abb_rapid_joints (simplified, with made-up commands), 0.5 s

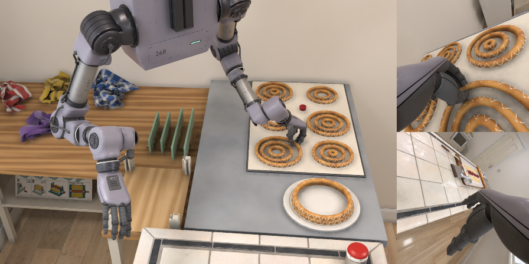R joints -20 22 135 -1 -79 9, 361 -379 252, 0 -29 -96, 100 0 0, 96, tips 15 -12 123, 26 105 124, 5 106 125, -16 106 122, -40 102 103. L joints -40 16 99 -26 -67 112, 143 466 22, 0 0 -100, -1 -100 0, 9, tips 15 -36 123, 22 -60 124, 5 -60 124, -11 -40 59, -27 -38 54. Torso joints 717. Base. Camera 1324 -676 1253, -70 41 -59, 53 85 -3
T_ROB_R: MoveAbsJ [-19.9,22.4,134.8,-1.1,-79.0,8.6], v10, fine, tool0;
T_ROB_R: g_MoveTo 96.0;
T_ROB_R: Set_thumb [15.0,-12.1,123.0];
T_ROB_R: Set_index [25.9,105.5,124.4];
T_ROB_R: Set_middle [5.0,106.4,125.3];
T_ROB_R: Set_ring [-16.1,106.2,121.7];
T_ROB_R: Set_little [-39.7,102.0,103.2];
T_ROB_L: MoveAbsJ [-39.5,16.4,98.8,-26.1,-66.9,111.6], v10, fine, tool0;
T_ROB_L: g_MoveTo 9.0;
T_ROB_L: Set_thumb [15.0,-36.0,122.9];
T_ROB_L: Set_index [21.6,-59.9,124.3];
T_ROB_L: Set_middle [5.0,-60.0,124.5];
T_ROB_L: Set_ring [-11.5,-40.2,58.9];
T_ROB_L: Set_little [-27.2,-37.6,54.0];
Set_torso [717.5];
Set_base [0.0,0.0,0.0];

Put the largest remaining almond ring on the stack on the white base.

T_ROB_R: MoveAbsJ [-19.9,22.2,134.8,-1.2,-79.0,8.5], v10, fine, tool0;
T_ROB_R: Set_thumb [15.0,-12.0,123.1];
T_ROB_R: Set_index [25.9,105.4,124.4];
T_ROB_R: Set_middle [5.0,106.3,125.3];
T_ROB_R: Set_ring [-16.1,106.2,121.8];
T_ROB_L: MoveAbsJ [-42.6,21.4,106.3,-17.4,-70.6,110.2], v80, fine, tool0;
T_ROB_L: g_MoveTo 0.0;
T_ROB_L: Set_thumb [17.0,-48.0,118.9];
T_ROB_L: Set_index [20.6,-52.9,122.4];
T_ROB_L: Set_middle [5.0,-53.1,122.1];
T_ROB_L: Set_ring [-11.5,-41.2,57.1];
T_ROB_L: Set_little [-27.1,-38.6,52.3];
Set_base [-0.1,0.1,0.0];
